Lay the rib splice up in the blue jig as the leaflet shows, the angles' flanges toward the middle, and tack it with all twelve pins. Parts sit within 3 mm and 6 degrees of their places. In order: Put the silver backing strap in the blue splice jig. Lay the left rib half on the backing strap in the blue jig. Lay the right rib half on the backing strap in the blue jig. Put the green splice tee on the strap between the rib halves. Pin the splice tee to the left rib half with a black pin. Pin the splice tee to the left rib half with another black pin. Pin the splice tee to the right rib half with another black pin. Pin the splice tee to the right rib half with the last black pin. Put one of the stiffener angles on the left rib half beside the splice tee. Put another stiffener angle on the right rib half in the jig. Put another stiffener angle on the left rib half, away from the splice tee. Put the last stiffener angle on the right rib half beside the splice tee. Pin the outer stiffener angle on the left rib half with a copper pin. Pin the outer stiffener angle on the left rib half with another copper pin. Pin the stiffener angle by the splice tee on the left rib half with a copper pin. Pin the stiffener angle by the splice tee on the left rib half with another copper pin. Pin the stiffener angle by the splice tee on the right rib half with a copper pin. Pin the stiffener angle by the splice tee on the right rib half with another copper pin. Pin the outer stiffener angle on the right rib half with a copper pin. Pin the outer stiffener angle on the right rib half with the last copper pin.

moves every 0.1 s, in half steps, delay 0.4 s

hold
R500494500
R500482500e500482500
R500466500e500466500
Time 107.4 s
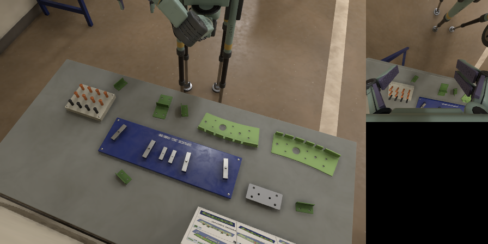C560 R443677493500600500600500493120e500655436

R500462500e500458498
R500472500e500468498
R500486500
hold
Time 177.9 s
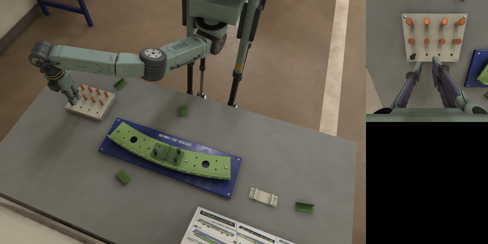C560 R373714406500600500594500466024e459672414

R500516500
hold
R500500498
hold
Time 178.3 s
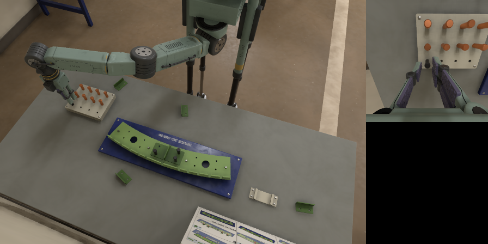C560 R368722409500600500594500466024e457675415

hold
R500500498
R500502496500500500483
hold
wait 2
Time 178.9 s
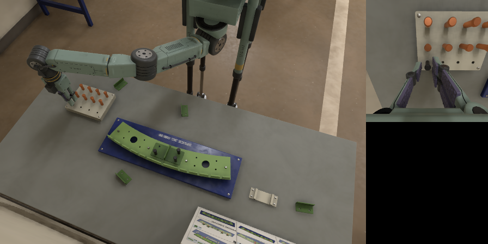C560 R368724409500600500594500466024e457676414

hold
hold
R500496500
R500474500500500500504
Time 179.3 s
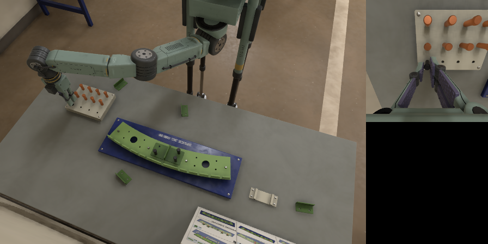C560 R368724408500600500594500466013e457677414

R506452496
R533444483
R565454466
R588470449
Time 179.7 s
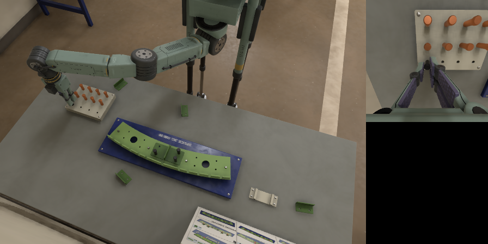C560 R368724408500600500594500466012e457676414

R596488447e596478431
R598500447e600480439
R602500445e602488445
R602500445e601494453
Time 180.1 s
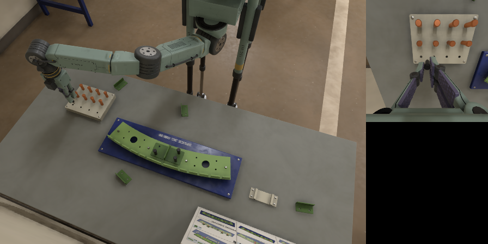C560 R377713404499600499594500466012e469670406

R602500445e599496461
R602500445e599496469
R602500443e597498475
R602500443
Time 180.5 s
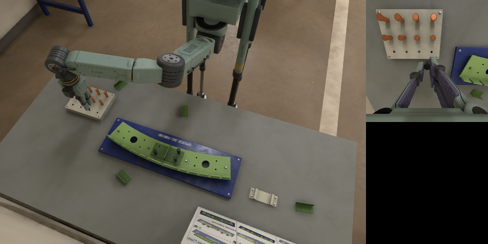C560 R399712393499600499594501466012e491666395

R600500447
R602500445
R602500445
R600500445
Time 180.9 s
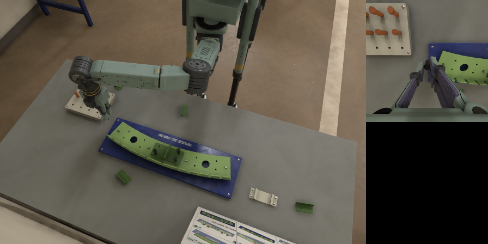C560 R420712381499600499594501466012e512666389

R598500447
R598500447
R596502447
R583504453
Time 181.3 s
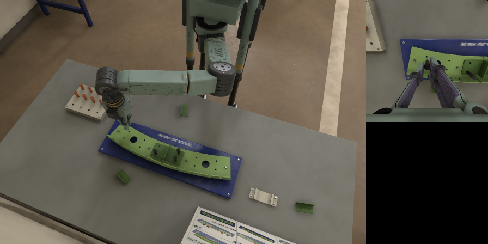C560 R440712371499600499594500466012e527667389

R559506466
R531508483
R512508494
R502506500
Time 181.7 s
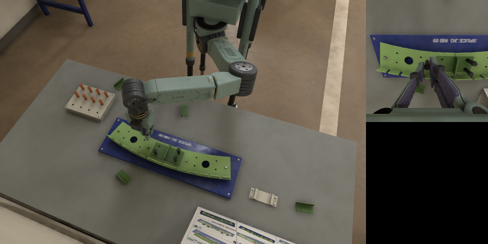C560 R463712359499600500594501466012e547670391

R498504500
hold
hold
hold
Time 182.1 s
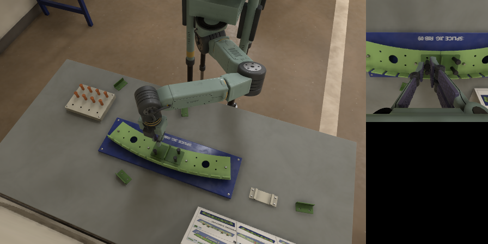C560 R469714356500600500594500466012e550671392

R500502500
R500506500
R500510502500500502500
R500512502
R500512502500500502500
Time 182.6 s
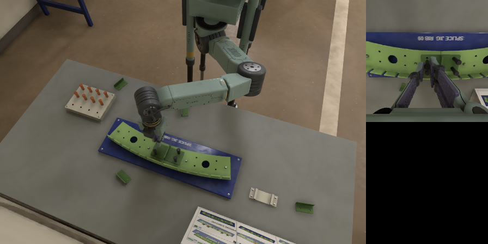C560 R469714356500600500594500466012e550671392

R500512500
R500512500
R500512500
R498512500
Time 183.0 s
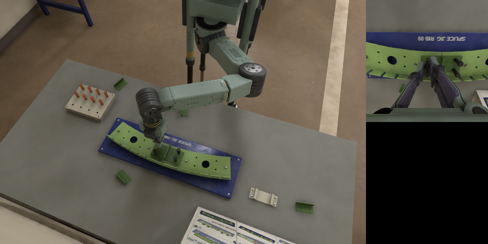C560 R469716356499600500594501466012e551672392

R500512500
R500512500
R500510500
R500506500e500496502
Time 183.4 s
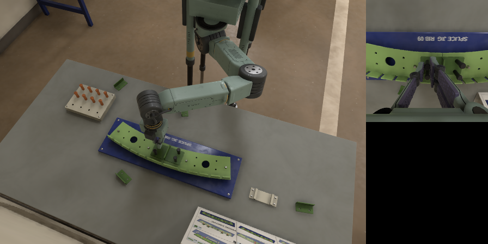C560 R469719356499600500594501467012e552674391

hold
hold
hold
R500502500500500500510
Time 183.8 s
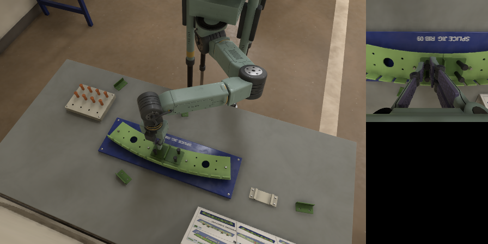C560 R469721356498600500594501466012e552674391

R500500500500500500512
R500498500
hold
hold
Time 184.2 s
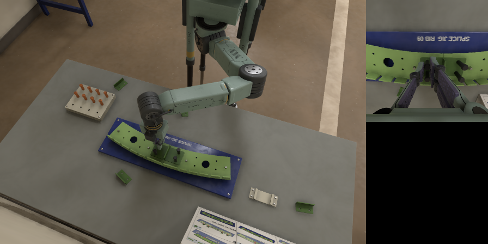C560 R469721356499600500594501466014e552674392

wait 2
R500478500
R502460506500498500494
R517462535500492500500
R532476567500484500500
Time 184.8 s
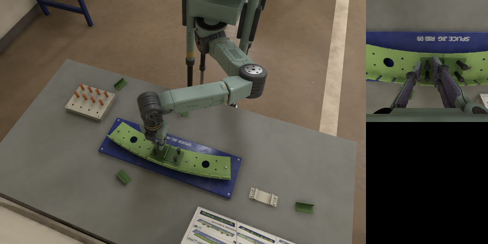C560 R469721356498600500594501466024e552673392

R543488585500478498500
R543494593502472498500
R543500593502468500500
R545502593502468500500
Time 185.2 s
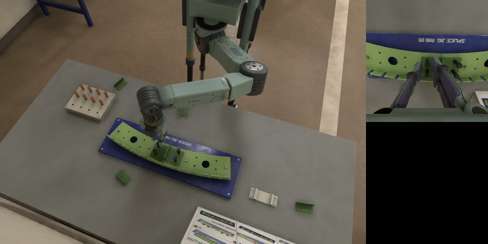C560 R471714361498600499595501470018e556669395

R547506595504468498500e556478546
R543514591504468498500e549486542
R539534583504470500500e547524522
R532554567502474500500e538542509
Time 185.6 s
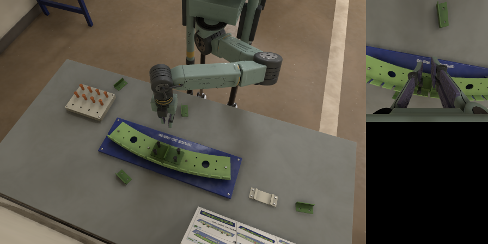C560 R480713381499600499600501491018e569666403

R521560543502482500500
R511554520
R502536506
R502520502
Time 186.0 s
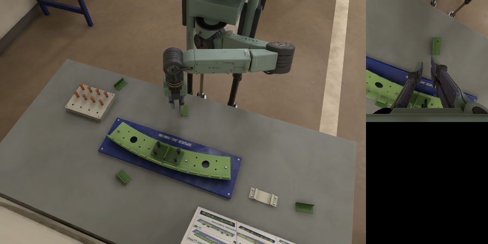C560 R488718399499600499599501512018e578668410

R500506500
R500502500
hold
hold
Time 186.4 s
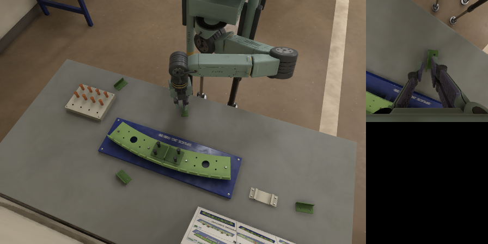C560 R490727403500600500598500518018e580671410

hold
R500496502500512500500
R498494502500522498500
R498498502500516498500
R500504502
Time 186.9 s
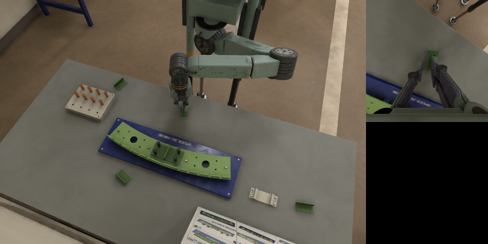C560 R490728403500600500598501518018e580672410

R500506500
R500504500
hold
hold
